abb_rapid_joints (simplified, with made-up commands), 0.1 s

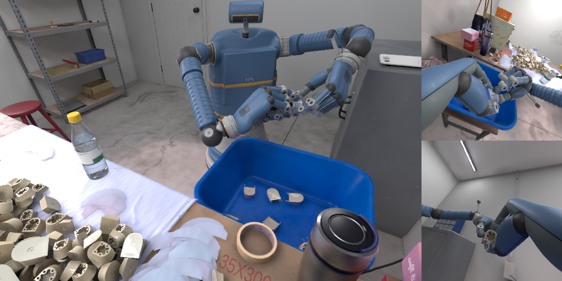R joints 106 19 22 53 83 -94 -114, 806 -104 962, -2 97 -24, 15 24 96, 24, tips 26 41 198, 27 111 200, 11 71 102, -19 68 90. L joints 107 25 79 72 129 40 -141, 812 -74 965, -25 -72 -64, -96 26 9, 27, tips 26 -37 198, 27 -112 200, 11 -70 120, -18 -65 106. Torso joints 9. Camera 1487 -542 1334, -81 16 -56, 21 98 -4
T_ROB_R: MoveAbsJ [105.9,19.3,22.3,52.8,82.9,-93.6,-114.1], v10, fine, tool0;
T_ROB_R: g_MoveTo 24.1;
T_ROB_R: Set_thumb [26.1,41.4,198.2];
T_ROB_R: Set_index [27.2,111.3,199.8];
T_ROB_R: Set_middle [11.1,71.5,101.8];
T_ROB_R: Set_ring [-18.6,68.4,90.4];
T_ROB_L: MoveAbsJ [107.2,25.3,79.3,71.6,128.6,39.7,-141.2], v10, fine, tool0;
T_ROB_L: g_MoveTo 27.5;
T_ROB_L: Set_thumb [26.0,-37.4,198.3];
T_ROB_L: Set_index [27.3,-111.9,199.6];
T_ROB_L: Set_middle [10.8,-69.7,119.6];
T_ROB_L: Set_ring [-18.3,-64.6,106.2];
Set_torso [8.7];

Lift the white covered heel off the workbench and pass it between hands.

T_ROB_R: MoveAbsJ [106.1,19.4,22.3,53.1,82.9,-93.5,-114.3], v20, fine, tool0;
T_ROB_R: g_MoveTo 8.9;
T_ROB_R: Set_thumb [27.8,56.2,195.2];
T_ROB_R: Set_index [29.1,97.5,197.0];
T_ROB_R: Set_middle [11.2,71.1,102.1];
T_ROB_R: Set_ring [-18.6,68.1,90.5];
T_ROB_L: MoveAbsJ [107.2,25.3,79.2,71.6,128.5,39.6,-141.1], v10, fine, tool0;
T_ROB_L: g_MoveTo 24.9;
T_ROB_L: Set_thumb [26.3,-37.8,198.1];
T_ROB_L: Set_index [27.4,-108.0,199.7];
T_ROB_L: Set_middle [10.7,-69.9,119.6];
T_ROB_L: Set_ring [-18.3,-64.6,106.3];
